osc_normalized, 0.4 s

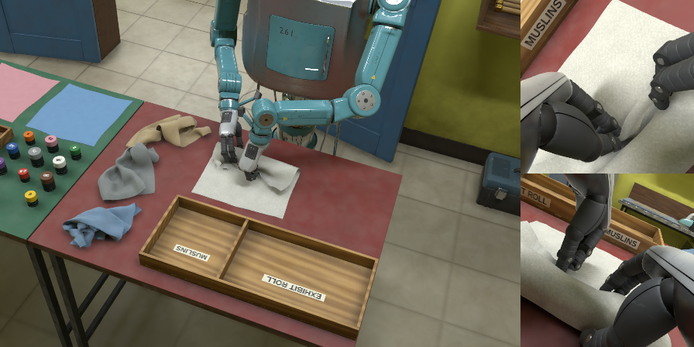R 375 -108 781, 22 36 -91, 98 -6 21, 46, tips 16 18 124, 21 78 125, 4 81 125. L 425 -39 780, -42 8 -90, -89 18 43, 0, tips 13 -44 124, 22 -50 125, 4 -53 126. Base. Camera 1647 282 2025, -69 -17 -70, -29 95 6

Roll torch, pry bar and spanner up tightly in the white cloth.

[0.000, 0.000, 0.000, 0.000, 0.000, 0.000, 0.35, 0.000, 0.000, 0.000, 0.000, 0.000, 0.000, 0.000, 0.000, 0.000, 0.029, 0.007, 0.072, -0.046, -0.037, 0.034, 0.70, 0.001, 0.064, 0.002, -0.010, -0.051, -0.006, -0.004, -0.046, -0.003, 0.000, 0.000, 0.000]
